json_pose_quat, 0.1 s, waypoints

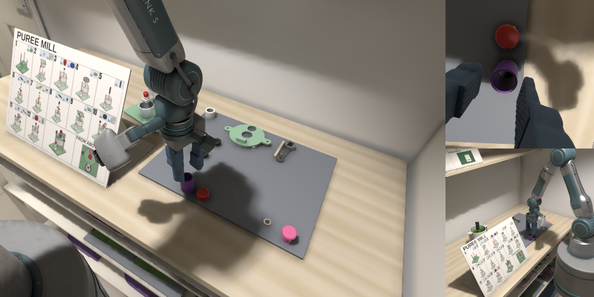R 421 -39 77, 0 0 -100, -98 18 0, 40. Base. Camera 113 -322 546, 64 36 -68, 54 -84 6
{"arm": {"position": [0.421, -0.039, 0.077], "rotation": [0.001, -0.641, 0.768, -0.001], "gripper": 0.040}, "base": [0.000, 0.000, 0.000]}

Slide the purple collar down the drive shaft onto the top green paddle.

{"arm": {"position": [0.421, -0.038, 0.077]}, "base": [0.000, -0.001, 0.000]}
